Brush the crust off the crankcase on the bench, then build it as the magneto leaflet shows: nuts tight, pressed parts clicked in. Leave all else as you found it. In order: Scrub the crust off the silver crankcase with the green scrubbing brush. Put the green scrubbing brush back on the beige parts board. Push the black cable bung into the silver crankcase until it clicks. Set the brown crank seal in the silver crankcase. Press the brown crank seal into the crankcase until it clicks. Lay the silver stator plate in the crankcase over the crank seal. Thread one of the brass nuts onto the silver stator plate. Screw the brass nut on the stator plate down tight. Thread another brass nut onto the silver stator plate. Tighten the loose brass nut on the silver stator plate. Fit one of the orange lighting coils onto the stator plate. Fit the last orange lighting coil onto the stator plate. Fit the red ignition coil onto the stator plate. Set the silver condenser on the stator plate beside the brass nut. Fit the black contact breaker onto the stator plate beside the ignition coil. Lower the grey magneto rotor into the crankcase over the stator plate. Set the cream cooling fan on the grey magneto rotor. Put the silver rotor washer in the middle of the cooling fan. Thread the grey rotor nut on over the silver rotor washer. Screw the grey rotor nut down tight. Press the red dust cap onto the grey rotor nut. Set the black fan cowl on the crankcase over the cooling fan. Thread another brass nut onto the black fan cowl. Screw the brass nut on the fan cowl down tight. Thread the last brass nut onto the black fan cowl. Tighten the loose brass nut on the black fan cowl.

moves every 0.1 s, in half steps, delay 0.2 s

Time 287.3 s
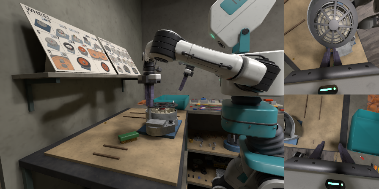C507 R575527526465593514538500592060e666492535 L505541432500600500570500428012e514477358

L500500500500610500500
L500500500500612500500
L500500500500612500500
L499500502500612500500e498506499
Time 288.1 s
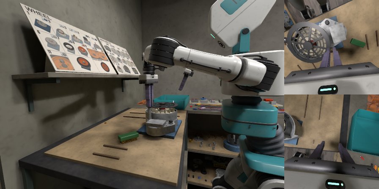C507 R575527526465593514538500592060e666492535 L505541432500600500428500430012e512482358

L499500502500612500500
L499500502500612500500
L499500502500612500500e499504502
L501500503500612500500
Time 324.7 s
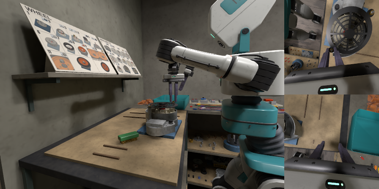C507 R575527526465593514538500592060e666492535 L545540461500600500402500480019e523473389

L500500500500382500500
L500500500500384500500
L500500500500384500500
L500500500500384500500
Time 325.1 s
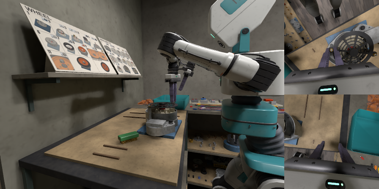C507 R575527526465593514538500592060e666492535 L545540461500600500455500411019e526467388

L500502500500398500500
L500504500500420500481
L500502500500456500500
L500500500500486500500
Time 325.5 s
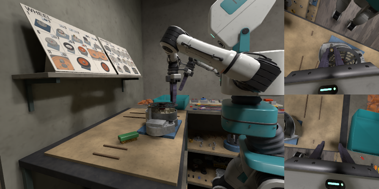C507 R575527526465593514538500592060e666492535 L545541461500600500539500408019e528462388

hold
hold
hold
hold
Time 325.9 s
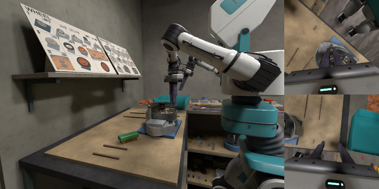C507 R575527526465593514538500592060e666492535 L545541461500600500545500411012e529462388

hold
L500500500500548500500
L500500500500596500500
L500500500500610500500
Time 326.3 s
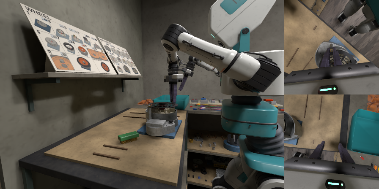C507 R575527526465593514538500592060e666492535 L545541461500600500531500405012e528463388

L500500500500610500500e489522502
L500500500500612500500
L500500500500612500500
L500500500500612500500
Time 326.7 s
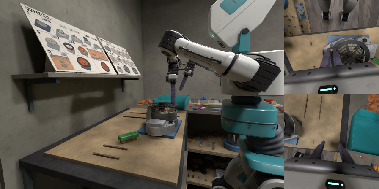C507 R575527526465593514538500592060e666492535 L545541461500600500440500420012e525469388

L500500500500612500500
L501500498500614500500
L501500498500614500500
L501500498500612500500e495516502
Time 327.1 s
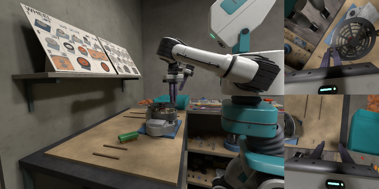C507 R575527526465593514538500592060e666492535 L545541461500600500400500493012e522474389

L501500498500612500500
L498500499500612500500
L498500499500612500500
L498500499500612500500
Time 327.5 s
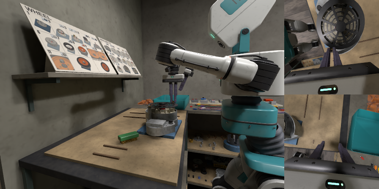C507 R575527526465593514538500592060e666492535 L545541461500600500422500563012e521479390

L498500499500612500500
L498500499500612500500
L498502499499612502500e499508504
L498502499499614502500
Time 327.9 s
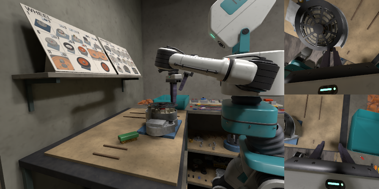C507 R575527526465593514538500592060e666492535 L545541461500600500507500600012e520483390

L498502499500610500500
L497500501500598500500
L497500501500584500500
L497500501499570502500
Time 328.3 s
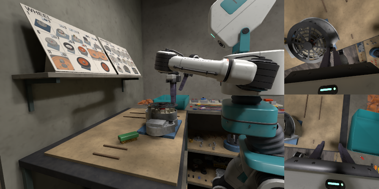C507 R575527526465593514538500592060e666492535 L545541461500600500570500571012e520485391

L497500501499562502500
L499500502500556500500
L499500502502550501500
L500500500502544501500
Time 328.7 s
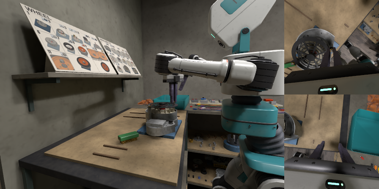C507 R575527526465593514538500592060e666492535 L545541461500600499595500531013e520487392

L500500500500538500500
L500500500500524500500
hold
hold
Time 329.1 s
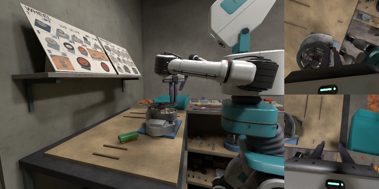C507 R575527526465593514538500592060e666492535 L545541461500600500600500505014e519488392

R500500500500500500504 L500500500500500500510
L500500500500500500504
L498498499
L499486497
L496470494
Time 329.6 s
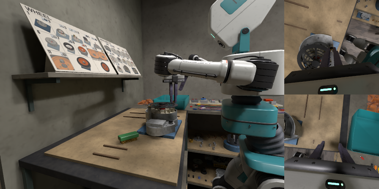C507 R575527526465593514538500592064e666492535 L545541461500600500600500505024e519488391

L485460477501496503500
L471462457502490505500
L459474435504482506500e478470423
L447486420506476507500e477468399
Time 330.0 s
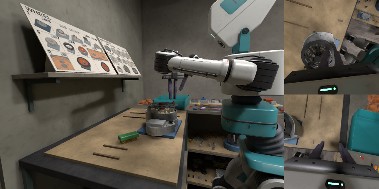C507 R575527526465593514538500592064e666492535 L541533456498600501600502508018e518484386

L443494414508472507500e479484391
L441494413510470508500
L440494415512466509500
L440492415512464509540
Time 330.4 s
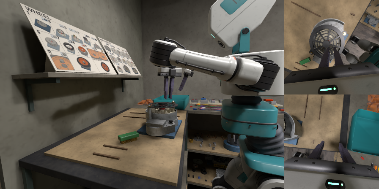C507 R575527526465593514538500592064e666492535 L527531435490599509594507532018e513481363

L441492413512466509540
L441494413514466508540
L442494416514466508540e525518390
L442492416515466506521e534520395
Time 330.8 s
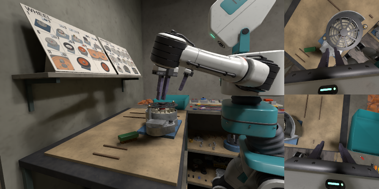C507 R575527526465593514538500593064e666492535 L516530418482597515584507554043e514484337

L443492414515470506500e542524402
L443494414513474505500e546530408
L446494422511478504500e546524424
L454494431507484503500
